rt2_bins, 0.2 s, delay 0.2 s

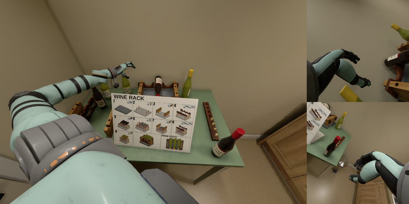R 343 -256 352, 0 0 -100, 92 38 0, 26, tips 12 20 105, 20 59 105, 6 59 105. L 439 594 241, 69 6 -72, -72 4 -69, 63, tips 13 -2 105, 20 -77 106, 6 -77 105. Base. Head 42 46. Camera 63 55 639, 50 46 -73, 67 -75 -2

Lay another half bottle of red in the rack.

0 128 128 128 128 128 128 172 128 128 128 128 128 128 128 128 128 111 141 137 105 120 145 56 128 128 128 128 128 128 128 128 128 128 128 128 128 128
